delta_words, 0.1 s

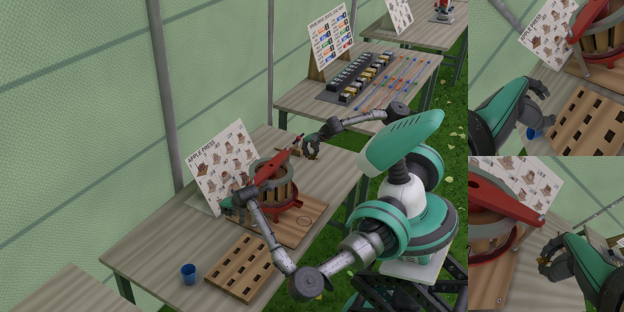R 293 1099 1569, 1 100 0, -62 0 78, 14, tips 16 33 124, 23 62 125, 7 61 125, -11 43 56, -22 42 51. L -34 1092 1175, 0 100 0, 49 0 -87, 42, tips 15 -18 124, 24 -75 125, 6 -75 125, -10 -40 66, -21 -39 60. Base. Camera 1309, -2 57 82, 100 4 0

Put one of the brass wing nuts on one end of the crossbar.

R left 43 up 25 near 35 ccw 3 close 14t501511497i499493498m500495498r500500500l501500500 L right 0 tipaway 0 close 1t500499500i500500500r500500500l500500500
